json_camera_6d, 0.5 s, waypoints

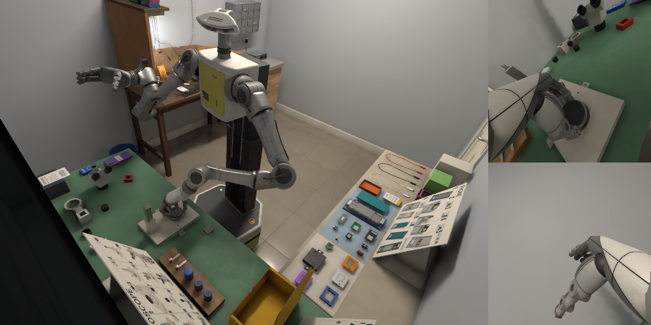R -535 -297 957, -5 59 -81, -94 -30 -16, 104, tips 9 -10 133, 25 112 135, 7 113 135, -11 113 131. L -304 216 1163, -8 78 62, 95 -13 28, 53, tips 13 -16 134, 26 -85 135, 6 -85 135, -11 -46 60. Base. Camera 956, 7 -78 -62
{"right": {"position": [-0.535, -0.297, 0.957], "rotation": [0.341, -0.748, -0.570, -0.939, -0.305, -0.161], "gripper": 0.104, "thumb": [0.009, -0.010, 0.133], "index": [0.025, 0.112, 0.135], "middle": [0.007, 0.113, 0.135], "ring": [-0.011, 0.113, 0.131]}, "left": {"position": [-0.304, 0.216, 1.163], "rotation": [-0.300, -0.610, 0.733, 0.951, -0.127, 0.283], "gripper": 0.053, "thumb": [0.013, -0.016, 0.134], "index": [0.026, -0.085, 0.135], "middle": [0.006, -0.085, 0.135], "ring": [-0.011, -0.046, 0.060]}, "base": [0.000, 0.000, 0.000]}

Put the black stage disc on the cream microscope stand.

{"right": {"position": [-0.535, -0.297, 0.957], "rotation": [0.340, -0.749, -0.569, -0.939, -0.305, -0.160], "gripper": 0.104, "thumb": [0.009, -0.010, 0.133], "index": [0.025, 0.112, 0.135], "middle": [0.007, 0.113, 0.135], "ring": [-0.011, 0.113, 0.131]}, "left": {"position": [-0.305, 0.224, 1.169], "rotation": [-0.300, -0.610, 0.734, 0.951, -0.127, 0.283], "gripper": 0.038, "thumb": [0.013, -0.030, 0.133], "index": [0.025, -0.077, 0.135], "middle": [0.007, -0.079, 0.135], "ring": [-0.011, -0.046, 0.060]}, "base": [0.000, 0.000, 0.000]}
